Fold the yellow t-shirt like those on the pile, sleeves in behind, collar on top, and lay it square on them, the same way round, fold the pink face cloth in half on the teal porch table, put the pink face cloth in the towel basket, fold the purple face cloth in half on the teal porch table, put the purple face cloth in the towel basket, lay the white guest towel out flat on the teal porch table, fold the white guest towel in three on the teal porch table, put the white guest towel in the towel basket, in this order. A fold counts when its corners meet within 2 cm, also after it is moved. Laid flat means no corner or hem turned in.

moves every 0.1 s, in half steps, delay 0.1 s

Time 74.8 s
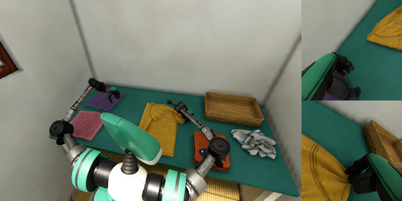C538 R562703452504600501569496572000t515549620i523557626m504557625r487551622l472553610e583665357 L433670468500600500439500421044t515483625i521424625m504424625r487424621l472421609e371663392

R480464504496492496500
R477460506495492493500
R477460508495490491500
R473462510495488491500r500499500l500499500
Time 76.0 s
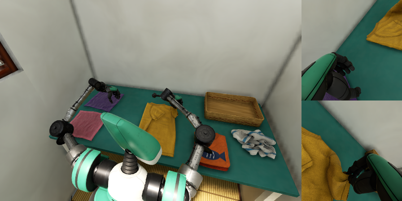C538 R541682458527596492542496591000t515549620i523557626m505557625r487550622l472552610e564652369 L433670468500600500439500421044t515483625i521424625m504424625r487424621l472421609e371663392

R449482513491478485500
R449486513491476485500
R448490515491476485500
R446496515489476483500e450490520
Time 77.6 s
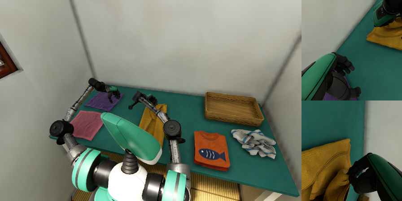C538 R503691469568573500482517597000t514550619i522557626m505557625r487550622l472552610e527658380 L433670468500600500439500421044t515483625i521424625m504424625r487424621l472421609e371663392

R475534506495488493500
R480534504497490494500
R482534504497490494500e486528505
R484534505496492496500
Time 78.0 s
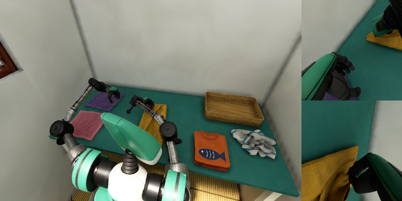C538 R498698471572569503476521595000t514550619i522557626m505557625r487550622l472552610e523662381 L433670468500600500439500421044t515483625i521424625m504424625r487424621l472421609e371663392

R486532503498494498500
R492518501500496498500
R498506500
hold
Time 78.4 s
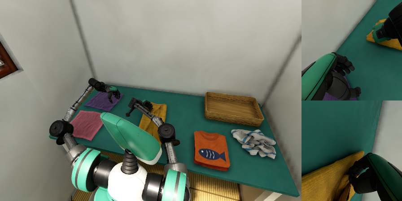C538 R496702471573568504473522594000t514550619i522557626m505557625r487550622l472552610e522665381 L433670468500600500439500421044t515483625i521424625m504424625r487424621l472421609e371663392

hold
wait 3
R504492498500502502500
R510484497502504504500
R518478496505508507500
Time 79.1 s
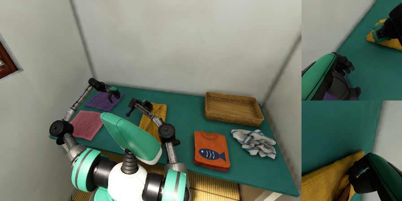C538 R497701471572569504474522594000t514550619i522557626m505557625r487550622l472552610e523664381 L433670468501600500439500421044t515483625i521424625m504424625r487424621l472421609e371663392

R525472494507512507500
R531466493509514509500
R537462491511514511500
R541462490511514513500
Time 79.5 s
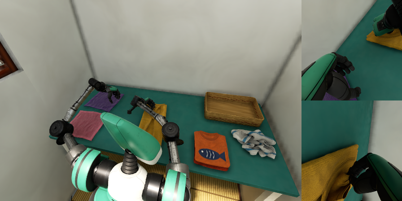C538 R503695469567574502482513598000t514550619i522557626m505557625r487550622l472552610e531661381 L433670468501600500439500421044t515483625i521424625m504424625r487424621l472421609e371663392

R543464490509514513500
R545466492509516513500
R545468492509516513500
R545472490509516513500e541484488
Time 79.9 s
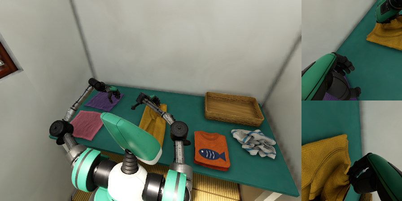C538 R511688468560580501491506599000t514550619i522557626m505557625r487550622l472552610e541659379 L433670468501600500439500421044t515483625i521424625m504424625r487424621l472421609e371663392

R547474488507514513500
R549474488507514513500
R549476490505514512500
R549478490507514513500
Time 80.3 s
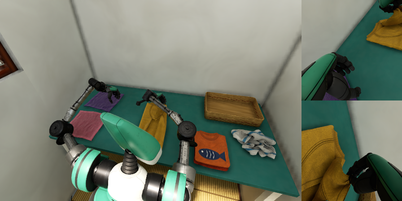C538 R521683466552585499502500600000t514550619i522557626m505557625r487550622l472552610e550656376 L433670468501600500439500421044t515483625i521424625m504424625r487424621l472421609e371663392

R547478490507516513500
R543480492509518517500
R533484495509516515500
R510496501502502502500
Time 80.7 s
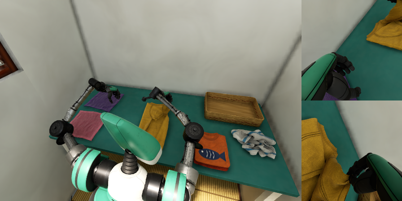C538 R531679464542591499514495599000t514550619i522557626m505557625r487550622l472552610e557656374 L433670468501600500439500421044t515483625i521424625m504424625r487424621l472421609e371663392

R485508507493488487500
R465516513490480481500
R455520514492480481500
R452522516493482483500e461498512
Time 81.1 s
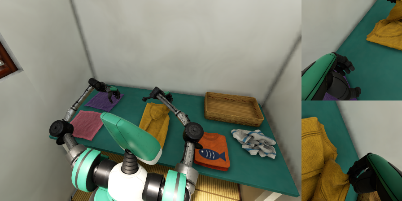C538 R527681466550587499505499600000t514550619i522557626m505557625r487550622l472552610e551657376 L433670468500600500439500421044t515483625i521424625m504424625r487424621l472421609e371663392

R452524516493482483500
R455524514492480481500
R455528512492480481500
R459532512491482483500
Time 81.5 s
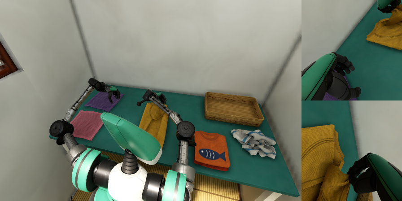C538 R517686469561579502491505599000t514550619i522557626m505557625r487550622l472552610e542658379 L433670468500600500439500421044t515483625i521424625m504424625r487424621l472421609e371663392

R461536512489484483500
R463540513490486481500
R463540511491486483500
R469536507493486485500
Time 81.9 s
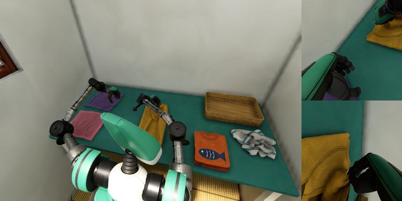C538 R508695472572570504480515597000t514550619i522557626m505557625r487550622l472552610e532662381 L433670468500600500439500421044t515483625i521424625m504424625r487424621l472421609e371663392

R477532506493488487500
R484524505495492491500
R488516503497494494500
R494508501
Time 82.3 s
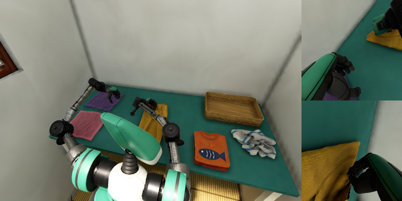C538 R505700473576565506475520595000t514550619i522557626m505557625r487550622l472552610e527665382 L433670468500600500439500421044t515483625i521424625m504424625r487424621l472421609e371663392

R498502500
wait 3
Rt506526484m500487494
Rt505521488i498479490m500489495r500502500l500502500
Rt503504499i499490496m500496498r500506500l500505500
Rt502488504i499500499m500501499r500508500l500509500
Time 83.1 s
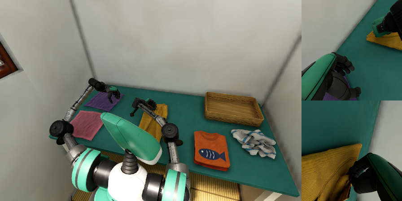C538 R504701474577564507475521594000t514550619i522557626m504557625r487551622l472553609e526665382 L433670468500600500439500421044t515483625i521424625m504424625r487424621l472421609e371663392

Rt501483505i499503500m500503500r500508500l500506500
Rt502482505i499503499r500506500l500506500
hold
Rt500497501i500501500
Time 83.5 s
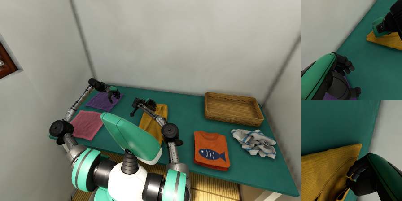C538 R504701474577564507475521594012t515533624i521560625m504560625r487560622l472561609e526665382 L433670468500600500439500421044t515483625i521424625m504424625r487424621l472421609e371663392

Rm500501500l500502500
Rt500497499i500505500m500505500r500505500l500505500
R496498500t500501499i500501500m500501500r500501500l500501500
R494498501t500496500i500505500m500505500r500505500l500505500
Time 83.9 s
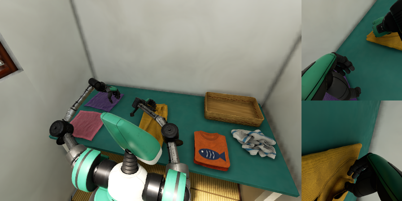C538 R504701474577564507475521594018t515530624i521563625m504563625r487564622l472566610e526665382 L433670468500600500439500421044t515483625i521424625m504424625r487424621l472421609e371663392

R494496501t500499500i500502500m500501500r500501500l500501500
R492496501t500493500i500507500m500507500r500507500l500507500
R492496503t500497500i500504500m500503500r500503500l500502500
R488496503t500494500i500505500m500505500r500505500l500505500
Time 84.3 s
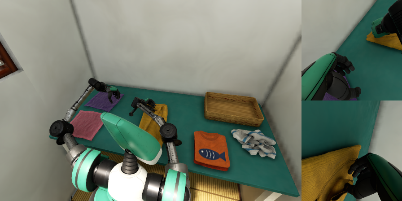C538 R502700474577564507475521595028t515526624i521569625m504568625r487569622l472570610e523665382 L433670468500600500439500421044t515483625i521424625m504424625r487424621l472421609e371663392

R484496505t500491500i500508500m500508500r500508500l500508500
R478492504i500507500
R474488502
R472480495503500506500
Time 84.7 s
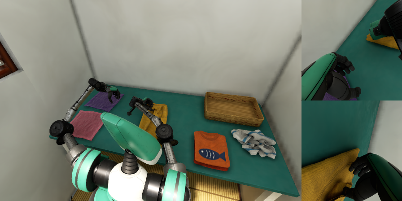C538 R498699475577564506475521594043t515518624i521576625m504576625r487576622l472578610e517665381 L433670468500600500439500421044t515483625i521424625m504424625r487424621l472421609e371663392

R471470491506500519500
R473460486508500525500
R476454482510500527500
R482450476510500527500
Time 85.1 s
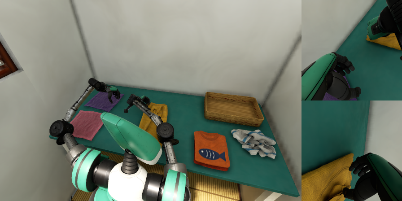C538 R491692472565575510472511595044t515517624i521576625m504576625r487577622l472578610e522661381 L433670468501600500439500421044t515483625i521424625m504424625r487424621l472421609e371663392

R487446471508500527500e555468493
R493452471506500525500e549464490
R494460473506500521500e541472492
R498476482505502512500e527486494
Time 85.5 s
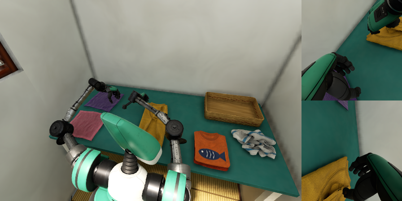C538 R489682467551585515470501596044t515517624i521576625m504576625r487577622l472578610e533655379 L433670468501600500439500421044t515483625i521424625m504424625r487424621l472421609e371663392

R499490492
hold
hold
R504500498498498502500t500502500i500499500m500499500r500498500
